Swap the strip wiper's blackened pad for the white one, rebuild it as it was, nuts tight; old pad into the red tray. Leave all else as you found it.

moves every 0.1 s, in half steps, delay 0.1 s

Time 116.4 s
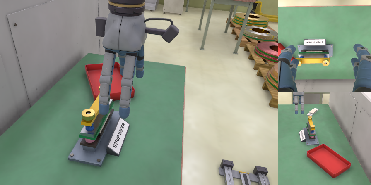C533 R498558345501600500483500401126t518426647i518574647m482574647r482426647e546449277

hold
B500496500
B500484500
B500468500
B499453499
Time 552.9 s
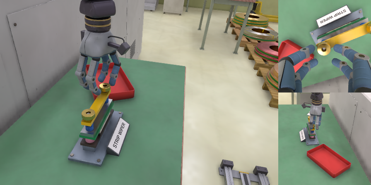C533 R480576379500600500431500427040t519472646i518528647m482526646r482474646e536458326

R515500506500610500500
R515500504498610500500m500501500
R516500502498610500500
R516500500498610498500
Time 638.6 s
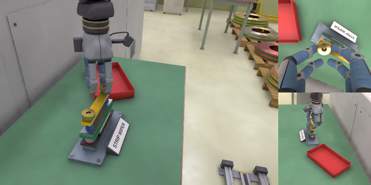C533 R479576374500600500543500410025t518479647i518520647m482514644r482489644e536457323

R504500496500474500500t500506498i502492497
Ri502492497
Ri502493498
Rt499507498i502492498m500499500r500501500
R498500500500504500500t500504499i501496499
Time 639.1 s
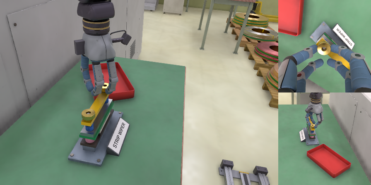C533 R480576373500600500558500418025t519479647i518520646m482513644r482490644e536457322

R498500500500508500500t501500500i500499500m500501500r500499500
R498500502500520500500t500499500i500501500
R498500504500534500500t500499500m500502500r500498500
R497500508500558500500t500499500i500501500m500502500r500498500
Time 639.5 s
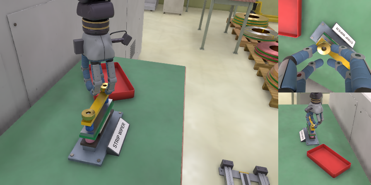C533 R479576374500600500546500411028t519477647i518521647m482513644r482489644e536457322

R497500512500582500500t500499500i500501500m500502500r500498500
R498500516498598500500t500495499i500505499m500506500r500494500
R500500516498604500500t500493499i500507499m500511501r500487501
R502500516498606500500t500495500i500506500m500511502r500486502
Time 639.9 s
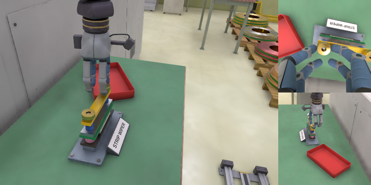C533 R479576377500600500485500401036t519473646i518525646m482519645r482483645e535458324

R506500515500606500500t500499501m500509502
R510502515500606500500t500501500r500494501
R511500511500606500500
R513500509498606500500
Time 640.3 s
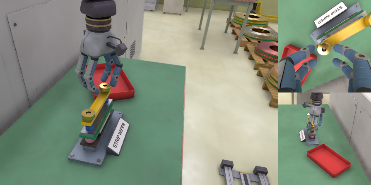C533 R480576379500600500422500438040t519472647i518528647m482527647r482473646e536458325

R515500506498606500500m500501500
R517502504498606498500
R516500500500606498500
R516500498500606500500
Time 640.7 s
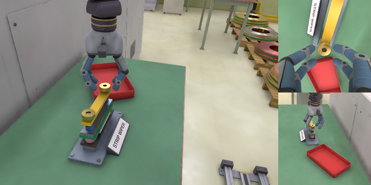C533 R483576380500600500400500498040t519472646i518528647m482528647r482473646e537458326

R516500496500606500500
R515500492498606500500
R513500490498606500500
R509500491500584500500
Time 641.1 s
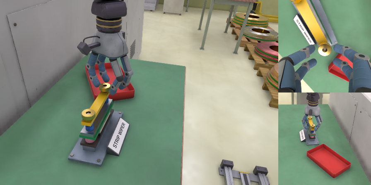C533 R487576379500600500432500573040t519472646i518528647m482528647r482473646e539456324

R504500496500544500500
R500500498
hold
hold
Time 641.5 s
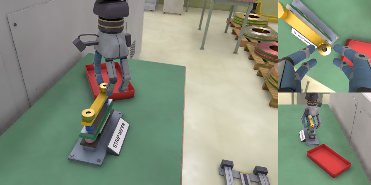C533 R487576378500600500447500585040t519472646i518528647m482528647r482473646e540456324

Rt500503500i500497500m500496500r500503500
Rt500506500i500493500m500495500r500506500
Rt500509500i500495500m500495500r500504500
Rt500504500i500495500m500495500r500504500
Rt500504500i500495500m500495500r500504500
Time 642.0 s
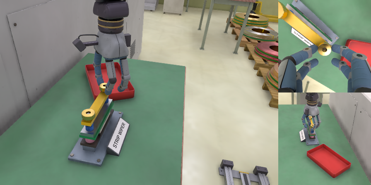C533 R487576378500600500447500585028t519479646i518523647m482523647r482477646e540456324

Rt499499500m500495500
Rt499501500i500498500m500499500r500501500
Rt500505498i500493497m500494497r500505498
Rt500510497i500487495m500488496r500511496
Rt500512496i500483494m500486495r500514495
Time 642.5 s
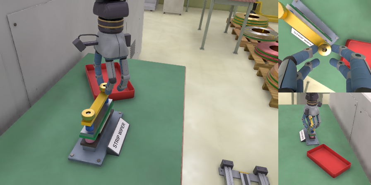C533 R487576378500600500447500585026t518479646i518521647m482517645r482482645e540456324

R500500500500496500500
R498500502500486500500t500512496i500482494m500493497r500507498
R496500504500468500500
R495500507500450500500m500497499
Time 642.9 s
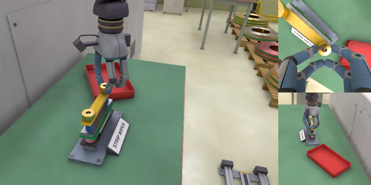C533 R487576378500600500441500581024t518480646i518520646m482506642r482493642e539456324

R493498507500428500500
R489498507502408500500i500484495m500498500r500501500
R487498508502396500500t499511497m500499500
R485500508502392500500t499509497i500486495m500501500r500499500
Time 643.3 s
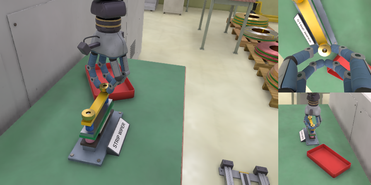C533 R485576379500600500408500540023t520481646i518520646m482506642r482493642e538457325

R484500504500390500500i500487496m500502501r500498501
R484500500500390502500t499507498i500490497m500503501r500496501
R484498500502390502500t499506498i500492498m500504502r500496502
R483500494502390502500r500496501
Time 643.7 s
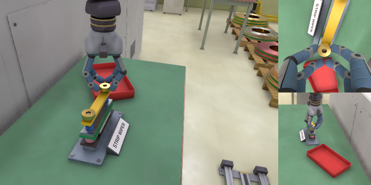C533 R482576380500600500403500475024t519480647i518520647m482508643r482491643e537458326

R485500492502390500500r500498501
R488500487500392500500m500502500r500498500
R492500485500392500500i500490497m500500499r500501500
R492498485500392502500t499509497i500490496m500498499r500502499
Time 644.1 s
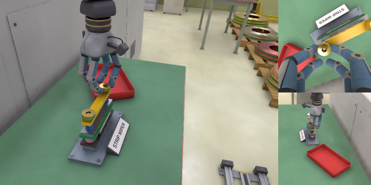C533 R480576378500600500455500411025t519479647i518520647m482511644r482487644e535458325

R496500484502390500500
R498500484502390502500t499511496i500487495m500496498r500504498
R500500484500400502500t499512496i500486495m500495498r500505498
R505498487500420500500t499510496i500488496m500498499r500502499
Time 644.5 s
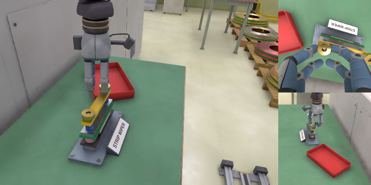C533 R479576375500600500529500404024t519479647i518520646m482508643r482490643e536457323

R503500492500446500500t499512496i500486495m500498499r500502499
R502500496500474500500i500485495
hold
Rm500499500r500501500
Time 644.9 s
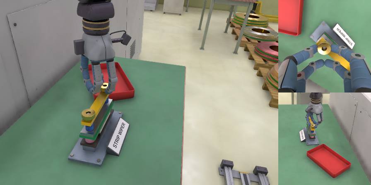C533 R479576373500600500558500418024t519480647i518520646m482507642r482492642e536457322

hold
R500500500500502500500t500506498i500493498
R500500500500508500500t500501500i500499500m500500499r500500499
R498500502500520500500t500499500i500501500m500501500r500499500
R498500504500534500500
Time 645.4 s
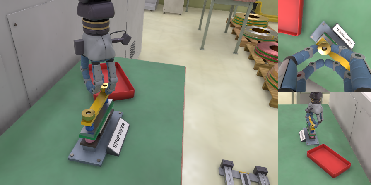C533 R479576373500600500555500416026t519479647i518520646m482507642r482492642e536457322

R497500508500560500500t500499499i500501499m500502500r500498500
R498500514500588500500i500501500m500502500r500498500
R498500516498608500500t500496500i500505500m500506501r500494501
R502500518498614500500t500493500i500507500m500515503r500487503
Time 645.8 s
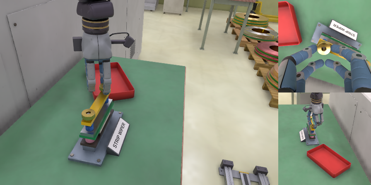C533 R479576375500600500519500402029t519477646i518522646m482508642r482490642e536457323

R504500518498616498500t500494500i500506500m500516503r500485503
R508500515500616498500t499498500i500503500m500514503r500487503
R512502513500616500500m500508502r500492502
R513500511500616500500
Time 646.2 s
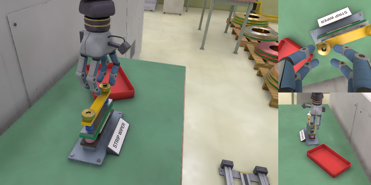C533 R480576379500600500434500425041t519471646i518528646m482524645r482475645e536458325

R515500508498616500500m500502501r500498501
R517500506498616500500
R518500502498616500500
R518500498500616500500m500501500
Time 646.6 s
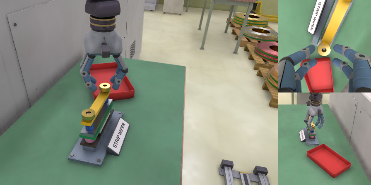C533 R483576380500600500400500496040t518472647i518528646m482527646r482472647e537458326

R515500494500616500500
R515500492498616500500
R513500488498616500500
R511500487498616498500
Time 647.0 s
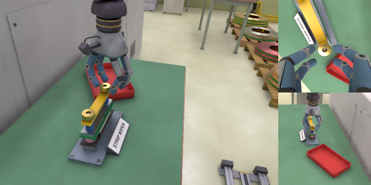C533 R486576379499600500428500570040t518472647i518528646m482528646r482472647e539456324

R506502483498616498500
R504502483500616500500
R500500482500616500500
R498500482498616500500
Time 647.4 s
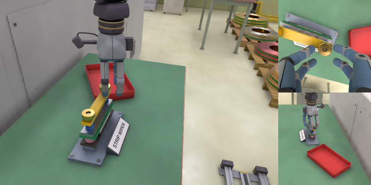C533 R488576376500600500501500600040t518472647i518528646m482528646r482472647e540455322

R494500485498616500500
R490500487500616500500
R486500487500616498500
R485500490498616498500
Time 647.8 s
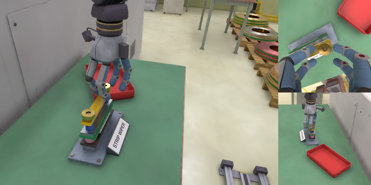C533 R486576373500600500574500568040t518472647i518528646m482528646r482472647e540455321

R483500494498616500500
R483500496500616500500
R484500500500616500500
R482500504498616500500
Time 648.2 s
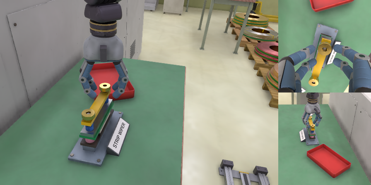C533 R483576371500600500600500493040t518472647i518528646m482528646r482472647e538455321

R487500506498592500500
R492500503500548500500
hold
hold
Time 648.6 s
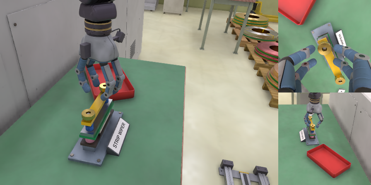C533 R481576372500600500583500445040t518472647i518528646m482528646r482472647e537456322

hold
Rt500503500i500497500m500497500r500503500
Rt500507500i500494500m500493500r500505500
Rt500505500i500491500m500490500r500505500
Rt500505500i500496500m500495500r500505500
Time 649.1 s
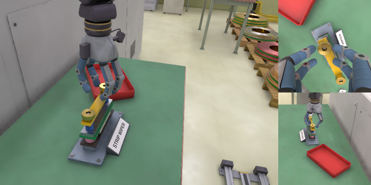C533 R481576372500600500583500445032t518476647i518524646m482524646r482475647e537456322

Rt500505500i500496500m500495500r500505500
Rt500501500i500499500m500499500r500501500
Rt500504498i500492498m500493498r500506498
Rt500508496i500485495m500488495r500512495
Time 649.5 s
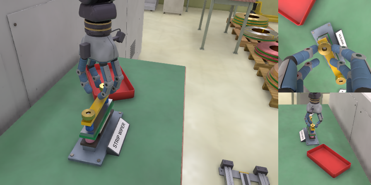C533 R481576372500600500583500445027t518479647i518522647m482519646r482480647e537456322

Rt500511496i500482494m500485494r500515494
Rr500511496
R500500500500496500500t500511497i500483494r500506498
R502500498500486500500
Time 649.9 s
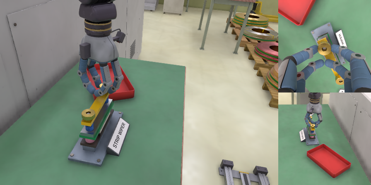C533 R481576372500600500584500445024t518480646i518520646m482506641r482492642e537456322

R504500498500468500500m500497500
R508500497500450500500
R512500497500426500500
R516500498502402500500
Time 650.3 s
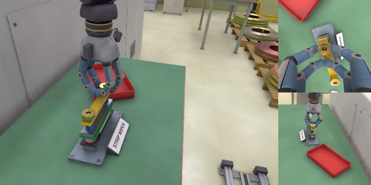C533 R482576372500600500595500468024t519480646i518520646m482506642r482492642e538456321

R516500500502388500500t500510496i500485495m500499499r500501500
R517498504500382500500t500510497m500500499r500500501
R515498506500380500500t500509497i500487496m500501500r500499501
R513500511500380502500t499508497
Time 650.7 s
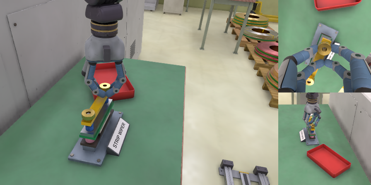C533 R485576372500600500594500534024t519480646i518520646m482506642r482492642e539455321

R512500515502382502500m500501501
R508500517502382500500t499506498i501487496m500502501r500499500
R506500515502380500500t499507498m500501501
R502500518500380500500t500508498i501487496
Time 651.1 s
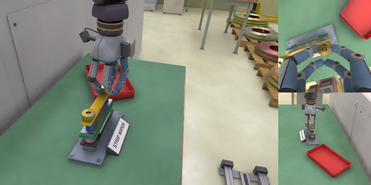C533 R488576375500600500529500596024t519480646i518520647m482507643r482491643e540455322

R500500516500380500500i501486495m500499499r500501499
R496500517500380500500i501486495m500499499
R492500515502382500500i501487496r500500501
R489500513502382500500t499507498i501489496m500502501r500498501
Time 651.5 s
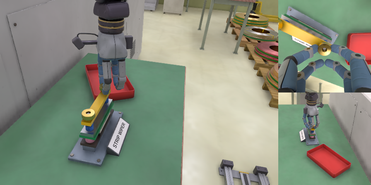C533 R487576378500600500449500586024t520480647i518520646m482507642r482491642e539456324

R487500512502380500500i501489496
R485500508500380500500t499506498i502490497m500503502r500498501
R485500506500380500500t499505498i502492498m500503501r500498501
R482500500500382500500t499505498i502493498m500503501r500496501
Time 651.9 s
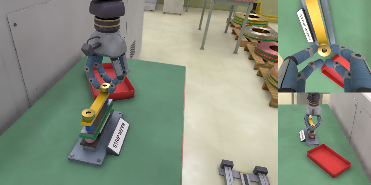C533 R484576380500600500402500521025t519480647i518520646m482509644r482489644e537458326

R482500498502382502500i502492497r500498500
R483500496502382502500t499507498i502490497m500499500r500501500
R485500490502380500500t499510496i502486495m500494497r500506497
R484498488502380500500t499512496i502484495m500492497r500508497
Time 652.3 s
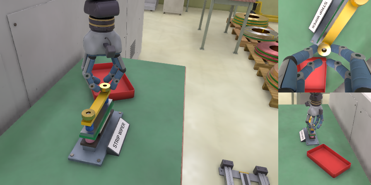C533 R481576379500600500418500442025t519479647i518520646m482510644r482488644e536458325

R490498485500382500500i502484494
R492498485500382502500i502485495
R496500482500382500500t499511496i502486495m500499499r500501500
R500500482502380500500t499510497i503487496m500501500r500500501
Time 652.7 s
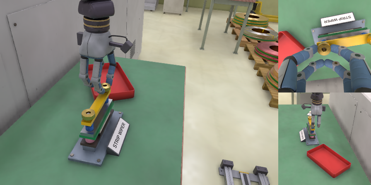C533 R479576377500600500477500403024t519479647i518519646m482506642r482492642e535458324

R498500484502392502500t499509497i503489497r500499501
R505500487500414500500t500508497i503489497m500502501r500498501
R505500491500444500500i503489496
R504500498500474500500t500507497i503490496m500502501r500498500
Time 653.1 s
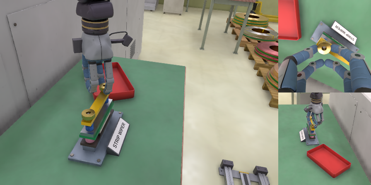C533 R479576373500600500553500415024t518479647i518520647m482507643r482491643e536457322

Ri503490497
Rt499509497i503489496m500499499r500501499
Rt499511496i503485495m500496498r500504498
R500500500500502500500t500506498i502492497m500498499r500502499
R500500500500508500500t501500500i500500501m500501501r500499501
